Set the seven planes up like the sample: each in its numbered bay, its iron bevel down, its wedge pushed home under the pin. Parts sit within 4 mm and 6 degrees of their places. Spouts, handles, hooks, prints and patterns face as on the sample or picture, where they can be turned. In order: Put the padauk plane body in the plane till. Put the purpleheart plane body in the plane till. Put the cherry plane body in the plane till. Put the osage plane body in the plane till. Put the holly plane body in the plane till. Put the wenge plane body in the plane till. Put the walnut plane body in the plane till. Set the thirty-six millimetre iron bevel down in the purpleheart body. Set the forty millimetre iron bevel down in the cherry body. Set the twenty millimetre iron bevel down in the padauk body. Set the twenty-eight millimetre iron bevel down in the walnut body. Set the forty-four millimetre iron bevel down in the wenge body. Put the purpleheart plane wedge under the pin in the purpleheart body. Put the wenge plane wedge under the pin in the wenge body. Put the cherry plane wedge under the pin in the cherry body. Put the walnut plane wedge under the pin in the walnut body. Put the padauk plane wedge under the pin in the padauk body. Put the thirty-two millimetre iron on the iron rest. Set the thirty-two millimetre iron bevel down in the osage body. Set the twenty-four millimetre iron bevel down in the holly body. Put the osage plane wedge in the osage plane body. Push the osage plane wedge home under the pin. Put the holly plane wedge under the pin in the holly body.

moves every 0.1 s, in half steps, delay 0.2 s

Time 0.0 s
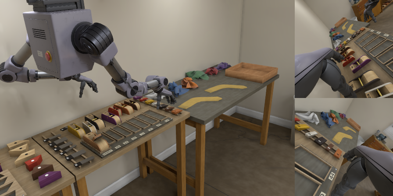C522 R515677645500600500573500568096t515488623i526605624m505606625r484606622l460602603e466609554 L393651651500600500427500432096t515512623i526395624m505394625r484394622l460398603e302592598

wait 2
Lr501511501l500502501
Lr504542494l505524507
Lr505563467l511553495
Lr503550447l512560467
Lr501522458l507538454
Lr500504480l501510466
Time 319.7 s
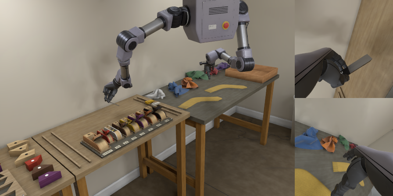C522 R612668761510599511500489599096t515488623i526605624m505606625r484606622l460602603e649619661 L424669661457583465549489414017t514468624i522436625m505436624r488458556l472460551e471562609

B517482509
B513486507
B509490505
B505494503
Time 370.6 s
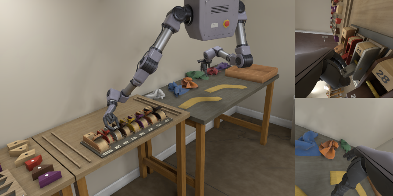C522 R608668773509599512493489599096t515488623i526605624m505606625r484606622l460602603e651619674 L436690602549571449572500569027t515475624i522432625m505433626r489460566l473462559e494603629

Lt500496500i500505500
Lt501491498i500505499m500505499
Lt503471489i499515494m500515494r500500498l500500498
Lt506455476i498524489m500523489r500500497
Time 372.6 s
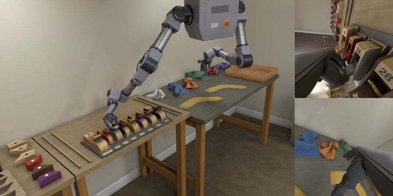C522 R608668774509599512493489599096t515488623i526605624m505606625r484606622l460602603e651619674 L437689601549571449572500569017t514469624i522437625m505436625r488458556l472460551e494602626

L499498501
L493486507t500499499i500499499
L485470514m500499500
L482454516t500503500i500496500m500496500
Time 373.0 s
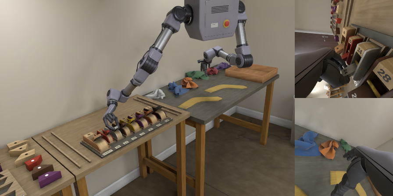C522 R608668773509599512493489599096t515488623i526605624m505606625r484606622l460602603e651619674 L436689602549571449572500569022t514472624i522435625m505435625r488458556l472460551e493602627

L485442514t500508500i501492500m500492500r500501504l500501504
L491430508t501510500i501490500m500490500r500502506
L496426504t501511500i501489500m500489500r500502507l500501505
L500438500m500492500r500501505l500501505
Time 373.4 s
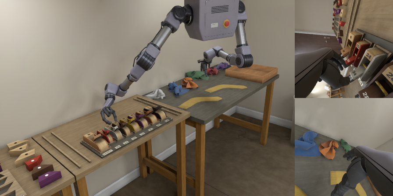C522 R608668773509599512493489599096t515488623i526605624m505606625r484606622l460602603e651619675 L433679605548571449572500569032t514476624i523429625m505429625r488459559l473461553e490595622

L501460499i500497500m500496500r500500503
L503480500m500499500r500500502
Lm500501500l500500501
hold
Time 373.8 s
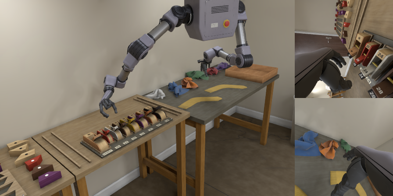C522 R608668773509599512493489599096t515488623i526605624m505606625r484606622l460602603e651619675 L433667605548571449573500569050t515485624i523421625m505420625r489460565l473462559e481577614

hold
hold
hold
hold
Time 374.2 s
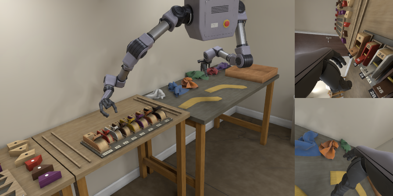C522 R608668773509599512493489599096t515488623i526605624m505606625r484606622l460602603e651619675 L433667605549571449572500569050t515485624i523421625m505421625r489460566l473462559e480576614

hold
hold
hold
hold
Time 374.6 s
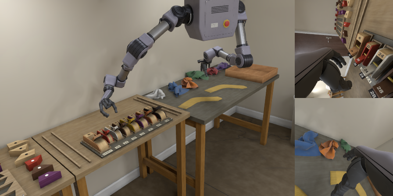C522 R608668773509599512493489599096t515488623i526605624m505606625r484606622l460602603e651619674 L433667605549571449572500569050t515485624i523421625m505421625r489460566l473462559e480576614

hold
hold
hold
hold
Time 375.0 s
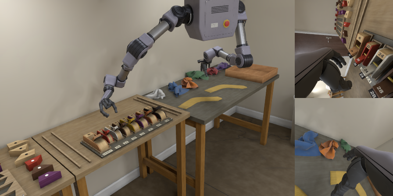C522 R608668773509599512493489599096t515488623i526605624m505606625r484606622l460602603e651619674 L433667605549571449572500569050t515485624i523421625m505421625r489460566l473462559e480576614

done
